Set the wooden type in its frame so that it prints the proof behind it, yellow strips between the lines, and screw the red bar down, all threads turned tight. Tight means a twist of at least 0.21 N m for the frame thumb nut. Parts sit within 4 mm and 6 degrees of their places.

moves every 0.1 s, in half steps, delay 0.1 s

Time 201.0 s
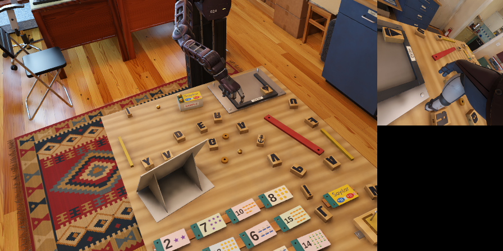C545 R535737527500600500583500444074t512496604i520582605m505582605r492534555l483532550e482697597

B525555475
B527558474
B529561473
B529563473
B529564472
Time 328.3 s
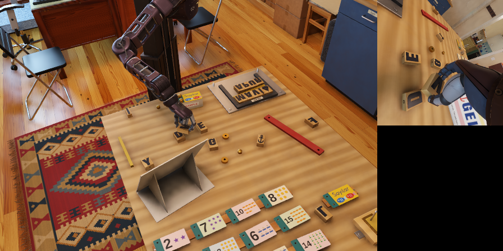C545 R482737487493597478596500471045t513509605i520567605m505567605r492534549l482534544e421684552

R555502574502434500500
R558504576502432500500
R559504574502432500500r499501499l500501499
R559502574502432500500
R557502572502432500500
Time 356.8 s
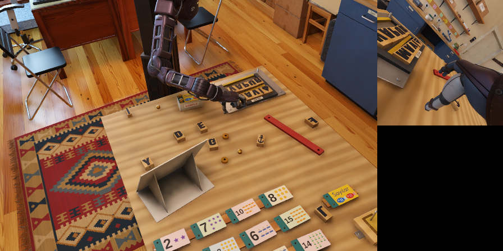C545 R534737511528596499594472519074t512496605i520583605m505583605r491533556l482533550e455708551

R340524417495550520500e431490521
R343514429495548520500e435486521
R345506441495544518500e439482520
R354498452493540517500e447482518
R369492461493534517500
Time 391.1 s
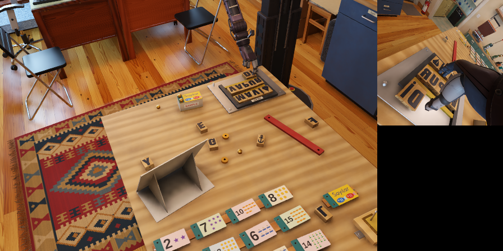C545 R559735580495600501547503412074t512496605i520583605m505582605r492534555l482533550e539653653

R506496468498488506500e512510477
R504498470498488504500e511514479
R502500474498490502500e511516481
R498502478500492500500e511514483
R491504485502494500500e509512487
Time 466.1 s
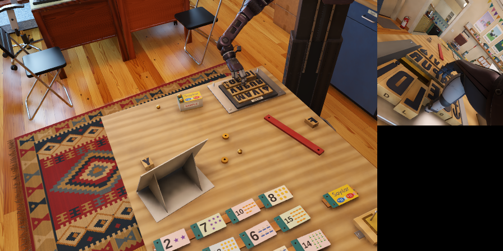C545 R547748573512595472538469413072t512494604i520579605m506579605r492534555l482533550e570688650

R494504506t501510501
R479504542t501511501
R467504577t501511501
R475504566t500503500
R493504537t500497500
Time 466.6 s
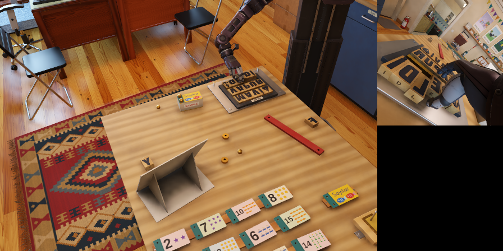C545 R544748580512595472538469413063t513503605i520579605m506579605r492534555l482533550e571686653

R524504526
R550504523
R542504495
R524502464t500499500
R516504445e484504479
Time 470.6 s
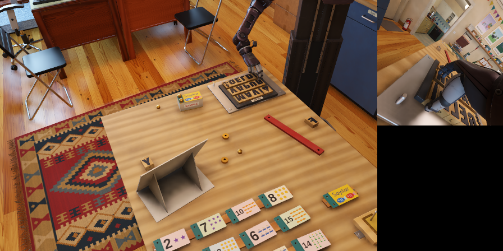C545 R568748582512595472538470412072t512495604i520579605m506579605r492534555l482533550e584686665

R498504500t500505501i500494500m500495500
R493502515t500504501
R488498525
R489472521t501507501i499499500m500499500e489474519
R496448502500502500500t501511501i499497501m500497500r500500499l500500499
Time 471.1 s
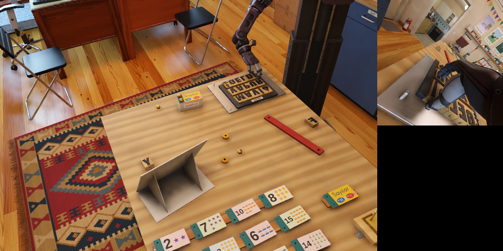C545 R567747584512595472538469413063t512498604i520573605m506574605r492534555l482533550e584686666

R507454459504508502500t500504500i500499500m500499500r500499500l501500500
R518476418508514501500t500503500
R525490398508516501500t500501500r500500501l500500501
R527498396508516503500t500504500i500499500m500497500l500501500e469538428
R525500398508516503500t500502500i500501500m499500500l499500500e498562416
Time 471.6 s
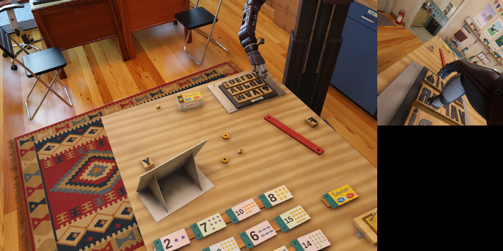C545 R572738567508597477529475408055t513505605i520572605m506573605r492534555l482533550e575682662

R525500398508520501500t500502500i500498500m500498500l500500499e523576404
R525500396508524501500t500499500i500501500m500501500l500499500e544580393
R525500396508528501500m500501500l501500500
R523502400508534501500
R522502410508536501500
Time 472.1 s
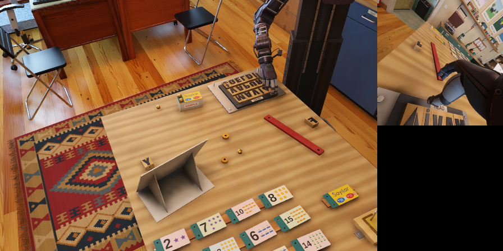C545 R579738540502599483512483402053t513506605i520572605m505572606r492534556l482532550e581700638

R519502422508536501500
R517500431506538500500
R516502439506538500500e552512410
R514502441506538500500e530500416
R512502443504536500500e520492416
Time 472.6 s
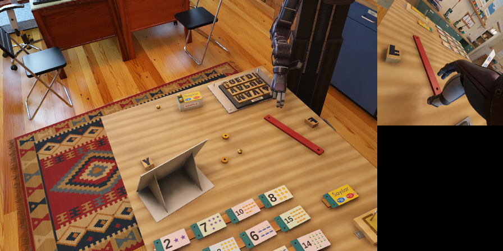C545 R584738519498600491477490403054t513506605i520573605m505572605r492534556l483533550e598708613

R514502443504536498500e516486415
R514500443504538498500e514480411
R512500441504538498500e526476408
R512500441504538498500e541472405
R514504441504538496500e547464404
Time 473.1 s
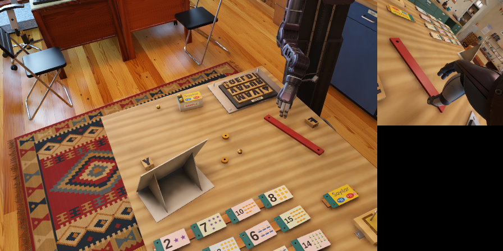C545 R588738500498600497442496419054t513506605i520573605m505572605r492534556l483533550e602705593

R514518443504536496500
R512532449504532498500
R510542469502520498500
R503546490500508498500
R498530502
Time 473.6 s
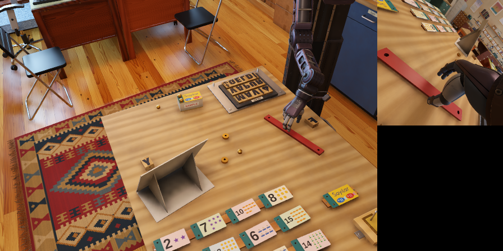C545 R592745487500600501422500437054t513506605i520573605m505572605r492534556l483533550e611696573

R498510506
R498500506498500500500
hold
R498500504
R498504504t500503500i500495500m500495500
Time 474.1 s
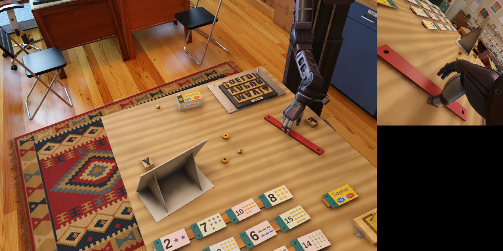C545 R592748487500600500422500437054t513506605i520573605m505572605r492534556l483533550e611695572

R500514500
R502524496i500495500m500495500
R504526496t500503500i500495500m500495500
R502526502i500495500m500495500
R500514504t500503500i500495500m500495500
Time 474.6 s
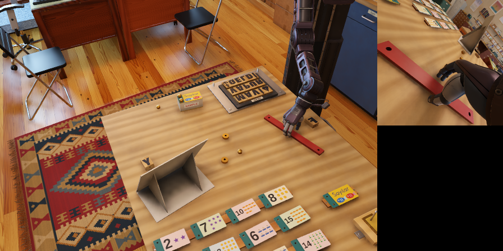C545 R593753486500600500422500437044t513509605i520566605m505566606r492534556l483533550e611693570

R498504506t500503500i500495500m500495500
Rt500503500i500495500m500495500
Rt500504500i500495500m500494500
Rt500505500i500495500m500494500
Rt500505500i500495500m500497500
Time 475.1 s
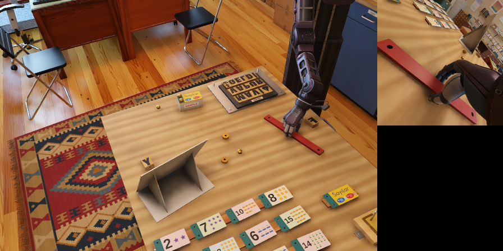C545 R593754486500600500422500437034t513512605i520559605m505558606r492534556l483533550e612692569

Rt500506500i500494500m500501500
Rt500507500i500494500
Rt500505500i500499500
Rt500511497i499495498m500494498r500500499
R498496506t501520494i498491496m500489496r500500497l500500498
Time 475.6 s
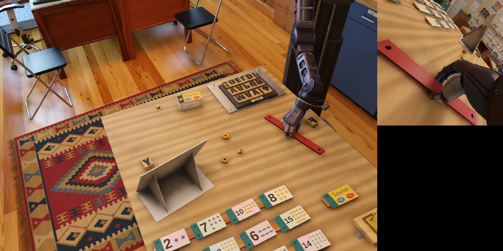C545 R593754486500600500422500437029t513515605i521555606m505558606r492534556l483533550e611692569

R497474508t502526492i498486495m500487495
R491448517500496500500
R481430539500488500500r500500498l500500498
R469426568500478500500m499489496r500500498
R456448589502470500500r500500498l501500498
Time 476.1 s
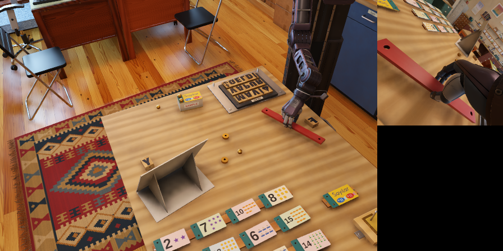C545 R590743491500600500426500433024t512518605i521554605m506555605r492534552l482533547e610698576

R449472600502466502500e438532587
R447490604500464502500r500500498l500501498e423520596
R447500606502462500500e413504600
R447502606502462500500e415490600
R447502606500462500500t503525493r500501498l500501498e421480602
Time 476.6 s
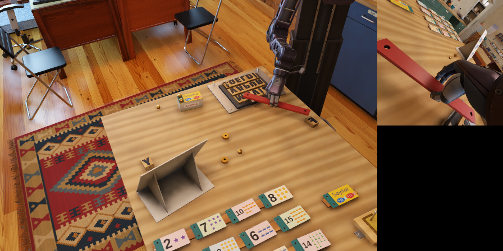C545 R578737518498600501452500412024t512517605i521554605m505555605r492534550l482534545e592705604

R450502608500464500500e427468601
R449502606502464502500
R447502606502464502500
R447504604500464500500r499501499
R449502604500464500500
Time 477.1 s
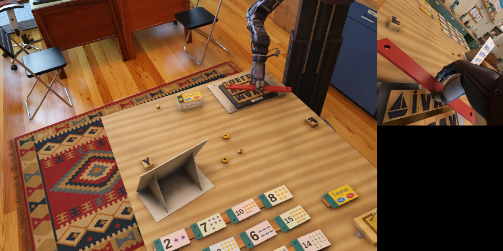C545 R564737546497600500485500401024t513518605i521554605m505555605r492535548l482535543e571694635

R447502606500464502500e447410572
R449502606502464500500e458410559
R450504608502462500500e465410549
R449510604500462502500e491442543
R451514596500466502500e523494536
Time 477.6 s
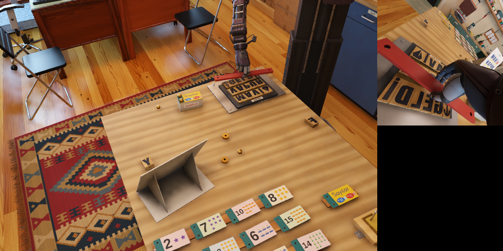C545 R550737574495600499519500402024t513518605i521554605m505555605r491536547l482535543e559669657

R463522577500474500500e534522526
R478528552500482500500t504525492
R488522525500490500500
hold
hold
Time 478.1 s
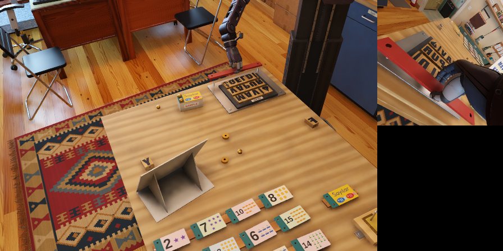C545 R544742588495600498536500407024t514518605i521555605m505555605r491536547l482535543e565671663

hold
hold
hold
R496504504
R494506506
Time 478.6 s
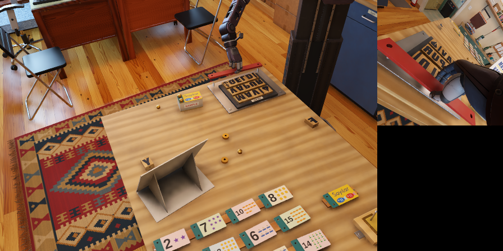C545 R544742588495600498536500407024t514518605i521555605m505555605r491536547l482535543e565671663

R492506507
hold
hold
hold
hold
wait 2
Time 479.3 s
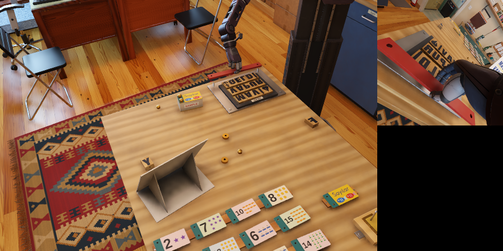C545 R543743589495600498536500407024t514518605i521555605m505555605r491536547l482535543e565671663

R498506500496496500500t501524492i497486495
R500510498494494500500
R500512498496496500500
R500512500498498500500
R500510500
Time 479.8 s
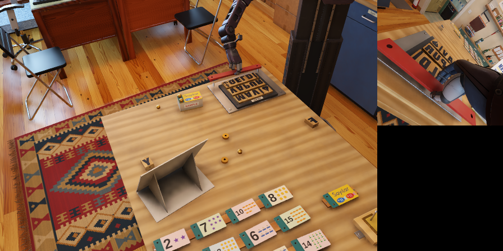C545 R544744588495600495539497408024t513518604i520555605m505555605r491536547l482535543e566673662

R498508500
R498506500
R498504498
R500502498
R500504500
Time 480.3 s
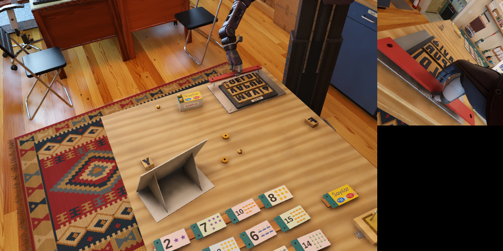C545 R544746587495600495539497408024t513518604i519555605m505555605r491536547l482535543e566674661

hold
R498504506
hold
R496504506498500500500
R494504506496498498500
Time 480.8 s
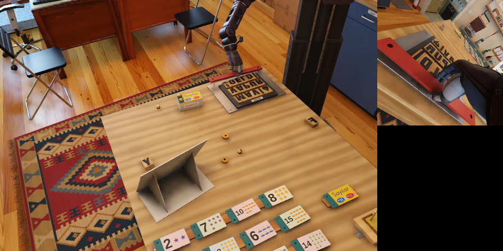C545 R545746587495600494539497408024t513518604i519555605m505555605r491536547l482535543e566675661

R494504506494498496500
R496504502492498497500
R498506500492498497500
R498504500
R498502502498500500500
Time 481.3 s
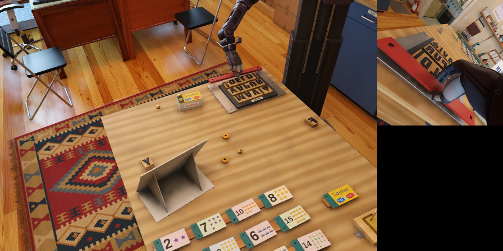C545 R544747587497599488540490409024t514518604i519555605m505555605r491536547l482535543e569677661

hold
hold
Rt500513498i499493498m500494498
Rt501500500i500499500m500499500
R496500502t500498500i500502500m500502500
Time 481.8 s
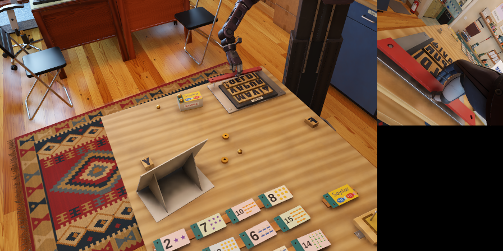C545 R544747587497599488540490409025t513517605i519555605m505555605r491536547l482535543e569678661

R496498502t500497499i500505500m500505500
R490488501t499492499i500512500m500512500r500500501l500500501
R478480496502500498500t499492500i500513500m500513500r500498503l501498502
R445480482506500498500t499495500m500510500r500499505l500499504
R414486470510500497500r500499503l500499503
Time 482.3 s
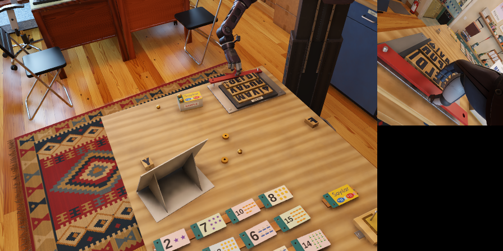C545 R541743586498599489540491409045t513509604i519567606m505567605r491534549l482534544e567676661

R397494461512500497500
R393500462512500497500r500500502l500500501
R412500470510500499500l500500501
R436500480508500499500
R465502492r500500502l500500501
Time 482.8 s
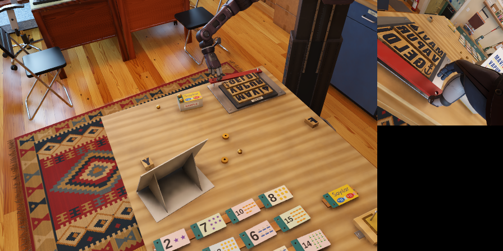C545 R517741576500600498540498408048t513508604i519569605m505569605r492534553l482533547e553674638

Rl501500501
Rr500500502l501500501
Rl501500501
Rl500500501
Rl500500501
hold
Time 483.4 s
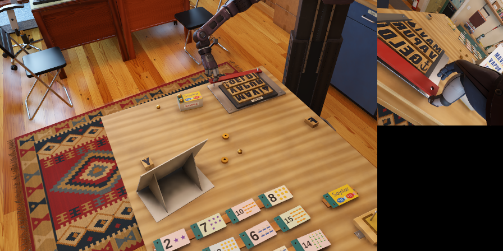C545 R514741576500600500540500408048t513508604i519569605m505569605r492534555l482533549e551674632

Rl500500501
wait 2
R496514502502502500500t500506500i500495500m500495500
R494526504
R494528502m500495500
R496526502t500504500i501495500m500495500
Rt500504500i501495500m500495500
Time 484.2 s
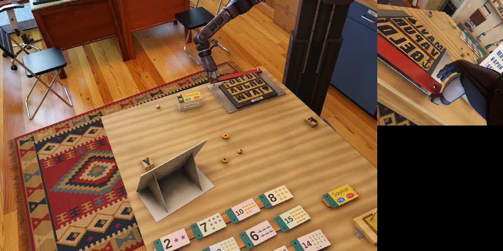C545 R514745576500600501539500408039t513513604i519565605m505565605r492534555l482533550e552675630

Ri500495500m500495500
R496504502t500503500i500495500m500495500
Rt500504500i500495500m500495500
Ri500494500m500495500
Rt500500501i500499500m500499500
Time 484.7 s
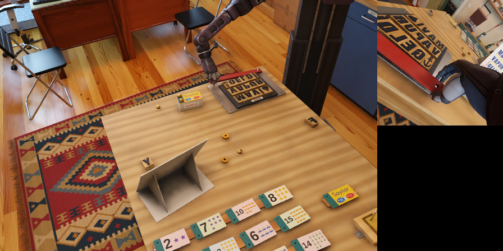C545 R514746576500600500539500408028t513517604i520558606m505558605r492534555l482533550e552676629

R498504500t500508499i499496499m500497499r500500499l501500499
R500504494t501517496i499493498m500494497r500500497l501500498
R501504488t502523493i499491497m500491496
R501504488t502521494i499491497l500500498
R501506492t502522494i498488497m499489496r500500498l500500498
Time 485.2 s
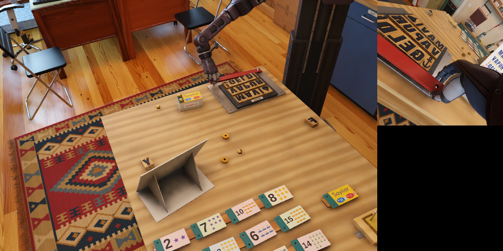C545 R515746575500600501539501408025t512519604i520557605m505556605r492534553l482533548e552676628

R500506494r500500498
R500504496r500500498l501500498
R500502496t503522494i499489497r500500498
R498502496
R498504498i499491497m500491497r500500498l500500498
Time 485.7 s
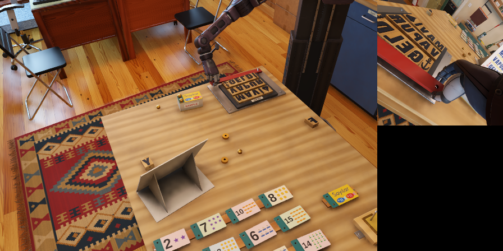C545 R515747573500600501539501408025t512518605i520555605m505555605r492534551l483533546e553677627

R496506502
R496506504
hold
Rt504523493i499490497r500501499l500501499
hold
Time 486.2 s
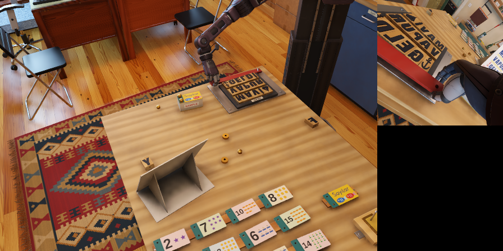C545 R515748573500600501539501408025t512518605i520556605m505556605r492534548l482534543e553677627

R498504502
R496512502
R496520502m499490496r500501499l500501500
R496524502
R498522502
R498514502
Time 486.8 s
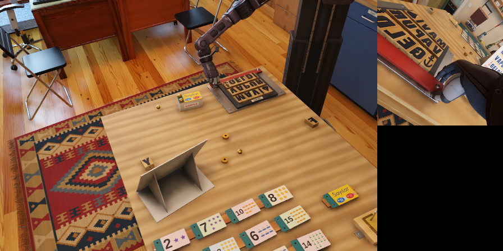C545 R515751573500600500539500408025t512519604i520556605m505556606r492535547l482535543e553678624

hold
hold
R496504502
hold
hold
R496502502t503517496i498492498m500492497
